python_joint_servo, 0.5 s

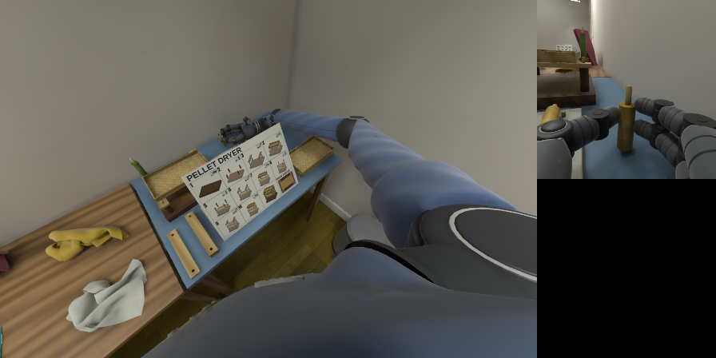R joints 64 31 -83 56 -26 64 133, 940 -52 834, -6 100 -7, 100 6 0, 15, tips 0 -18 175, 15 19 178, -15 19 177. Torso joints 677. Base. Camera 128 -30 1485, 57 -20 -80, -33 -94 0
arm.servo_j([1.113, 0.548, -1.452, 0.986, -0.461, 1.117, 2.325])
arm.gripper.move(0.015)
arm.move_thumb(0.000, -0.018, 0.175)
arm.move_index(0.015, 0.019, 0.178)
arm.move_middle(-0.015, 0.019, 0.177)
torso.move(0.677)
base.move(0.000, 0.000, 0.000)

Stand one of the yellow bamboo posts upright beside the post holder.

arm.servo_j([1.106, 0.540, -1.452, 0.968, -0.456, 1.130, 2.318])
arm.gripper.move(0.000)
arm.move_thumb(0.000, -0.001, 0.168)
arm.move_index(0.015, 0.003, 0.171)
arm.move_middle(-0.015, 0.006, 0.172)
